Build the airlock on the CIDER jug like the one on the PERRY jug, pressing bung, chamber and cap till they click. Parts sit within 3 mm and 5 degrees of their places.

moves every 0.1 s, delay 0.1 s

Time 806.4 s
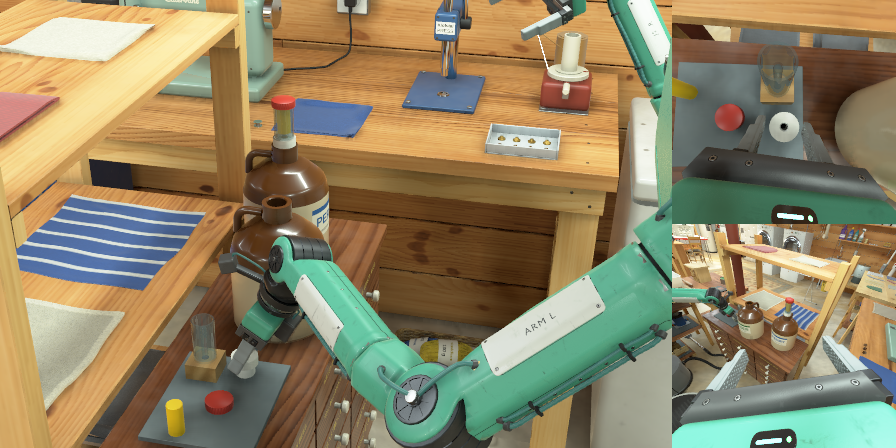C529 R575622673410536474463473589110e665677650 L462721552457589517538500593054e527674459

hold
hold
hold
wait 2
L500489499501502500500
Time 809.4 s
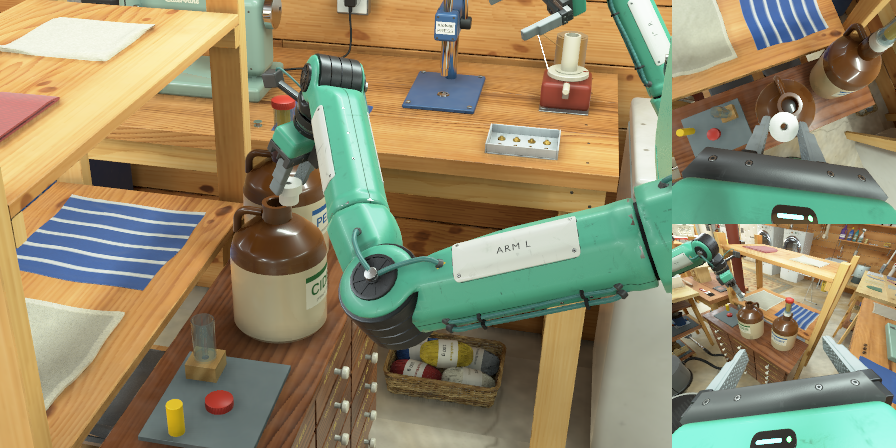C529 R575622673410536474463473589110e665677650 L479662585468589534571499570040e514648482

L490501517
L492503513
L495504507500500501500
L498505502
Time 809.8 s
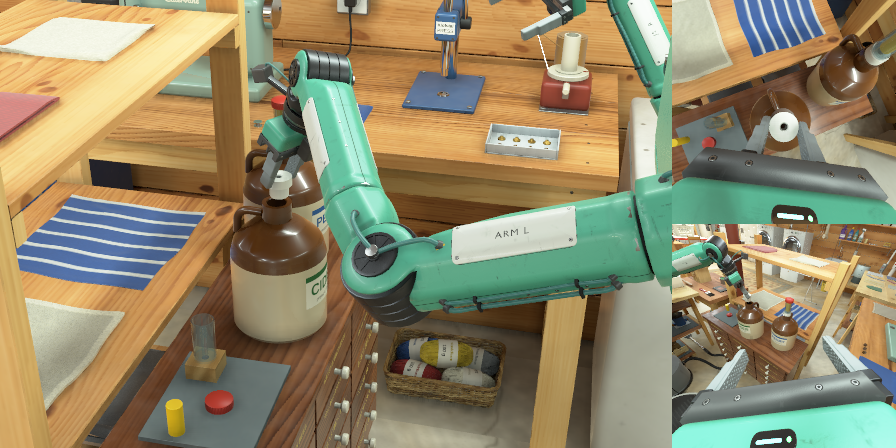C529 R575623673410536474463473589110e665677650 L475663592468589533571499570040e515645489

L500506500
L501508499
L501509498
L501511498
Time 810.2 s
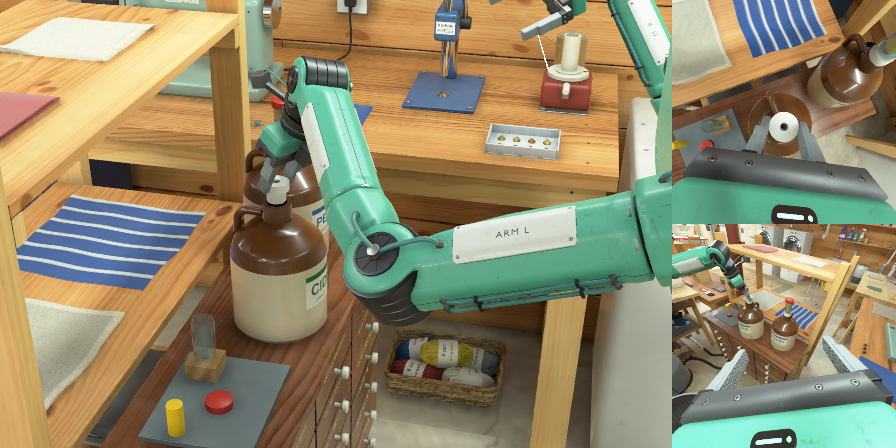C529 R575622673410536474463473589110e665677650 L474666593467588533571500570040e515646489

L502511498
L501507499
L501501499
hold
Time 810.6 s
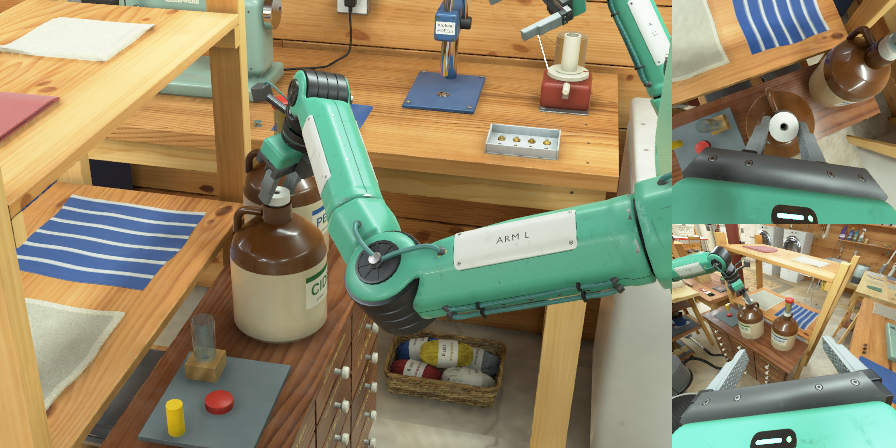C529 R575622673410536474463473589110e665677650 L474671593467588533571500570040e516648489

hold
L501504499499500499500
L500509499
L500512499498500498500
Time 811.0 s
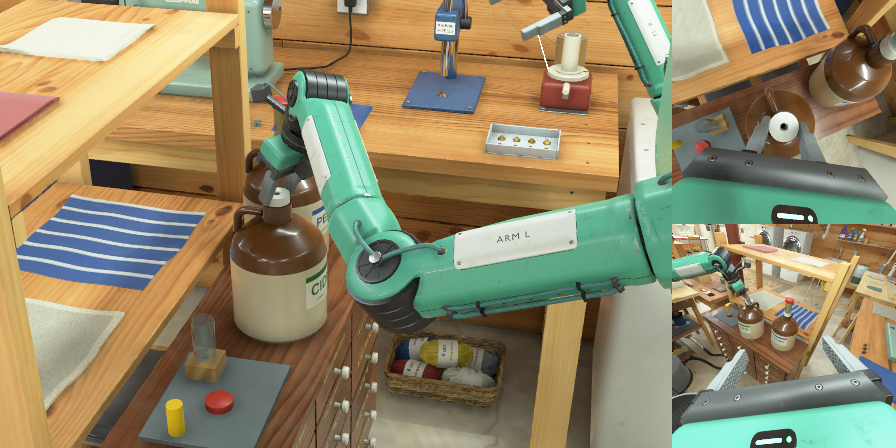C529 R575622673410536474463473589110e665677650 L474671593468589533571500570040e516648489

L500516499
L500517499
hold
hold
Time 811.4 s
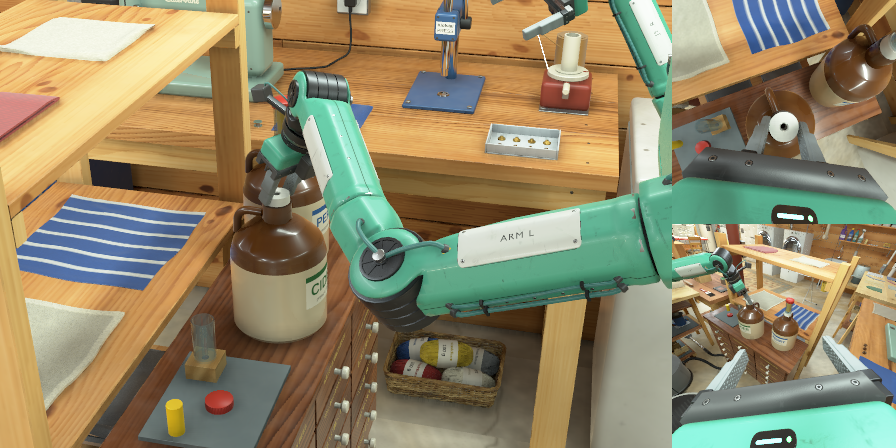C529 R575622672410536474463472589110e665677650 L474671593467589533571500570040e516648489

hold
L499520499498500497500
L499522499497500497500
L499522499
hold
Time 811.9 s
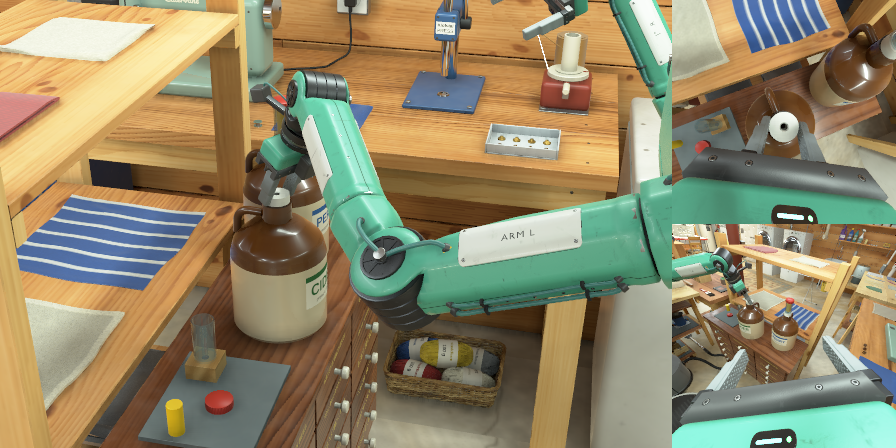C529 R575622672410536474463472589110e665677650 L474672593468589532571500570040e516648490

hold
L500514499499500498500
L501507499500500499500
L501502499500501500500
L501498498501501501500
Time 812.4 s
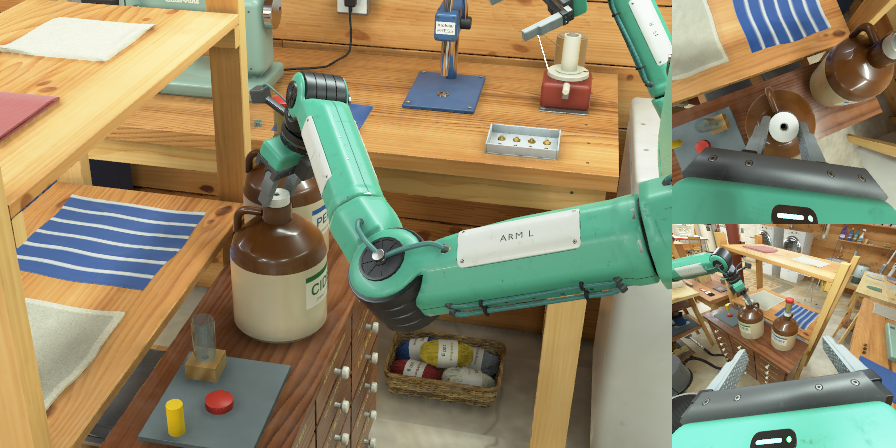C529 R575623673410536474463473589110e665677650 L474672593468589532571500570040e516648490

L502497498
hold
hold
hold
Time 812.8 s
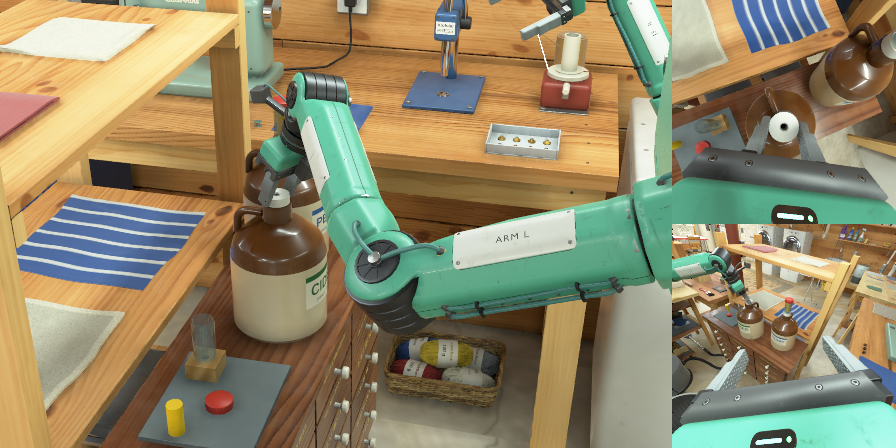C529 R575622673410536474463473589110e665677650 L474672593468589533571500570040e516648489

L502498498500500500500
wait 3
L501498498500500500522
hold
hold
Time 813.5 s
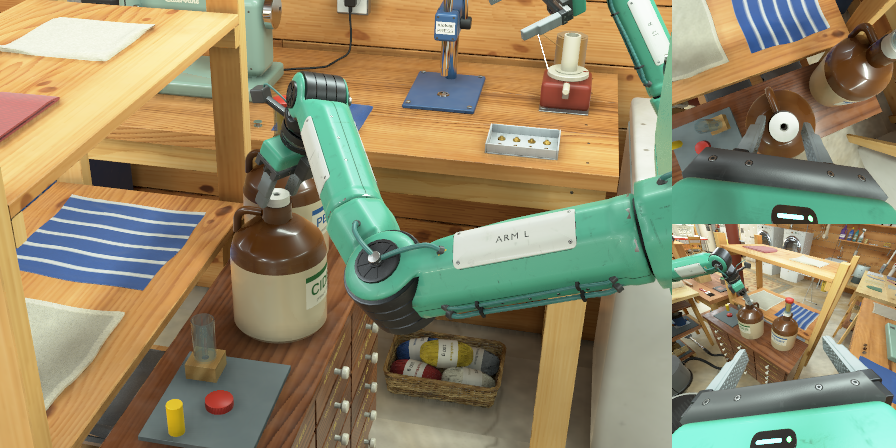C529 R575622673410536474463473589110e665677650 L474672593468589533571500570062e516648489

hold
L501500499
hold
hold
hold
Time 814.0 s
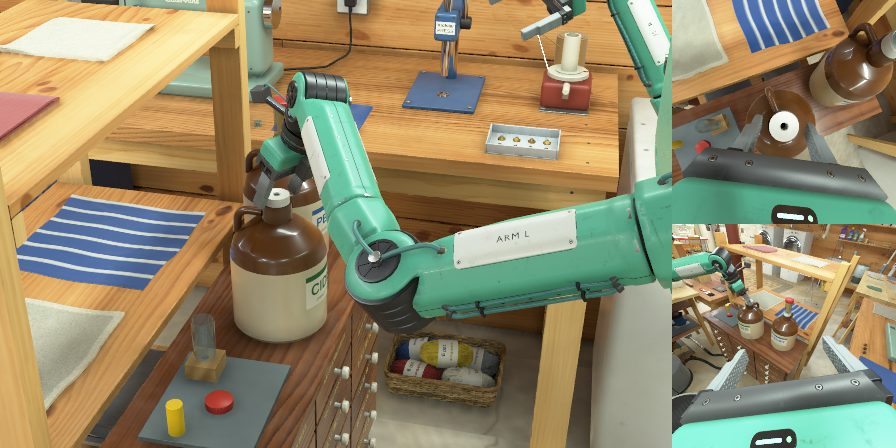C529 R575622673410536474463473589110e665677650 L474672593468589533571500570062e516648489

L500488497
L497479493
L489480482501498501500
L481489468501496501500
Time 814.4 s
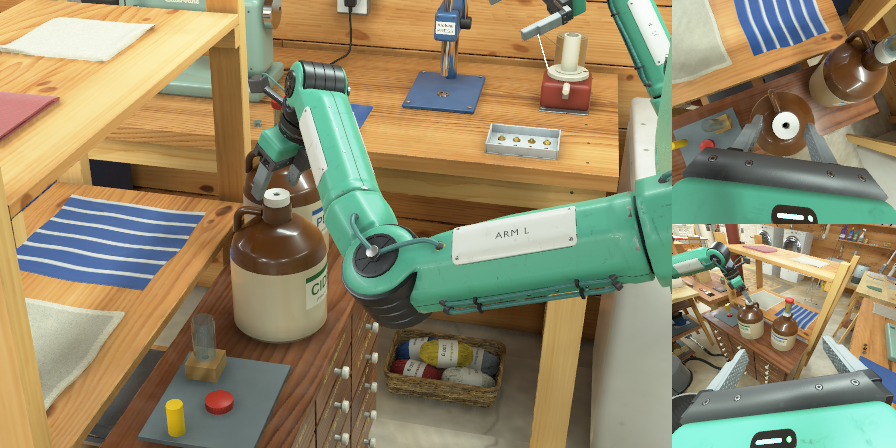C529 R575622673410536474463473589110e665677650 L473666592468589533571500570062e515646488

L474495458500495500500
L472499455500494500500
L472507456500493500500
L474515457500493500500e501511473
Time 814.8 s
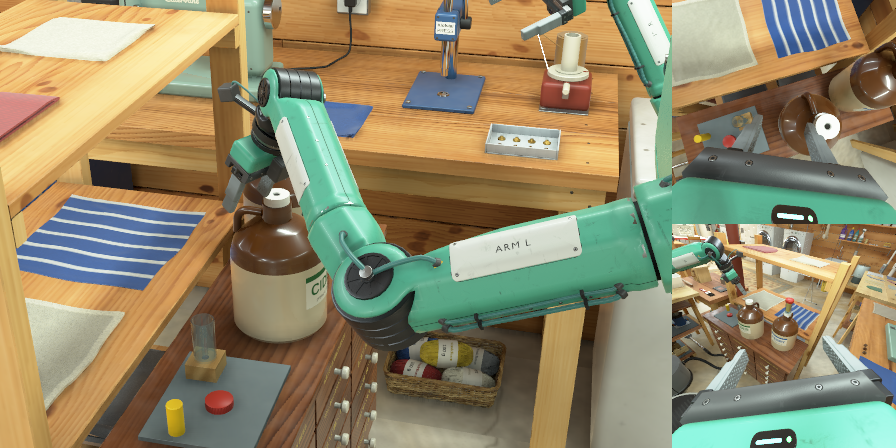C529 R575622673410536474463473589110e665677650 L462665575465588530565500576062e512645477

L477525462500493500500
L480533466500494500500
L484540472500494501500
L487544477500494501497
